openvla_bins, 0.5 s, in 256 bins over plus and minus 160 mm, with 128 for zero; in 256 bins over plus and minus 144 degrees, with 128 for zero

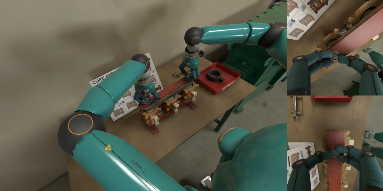R 242 -98 712, 17 60 78, 56 59 -58, 8, tips 0 -15 129, 12 10 131, -12 11 130. L 20 33 652, 14 63 76, 97 6 -23, 10, tips 0 14 129, 12 -13 131, -12 -12 130. Base. Camera 755, -16 -62 -77

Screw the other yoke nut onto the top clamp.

129 128 128 137 162 172 0 128 128 128 128 128 128 128 128 128 128 128 128 137 164 171 0 128 128 128 128 129 128 128 129 127 128 128 128
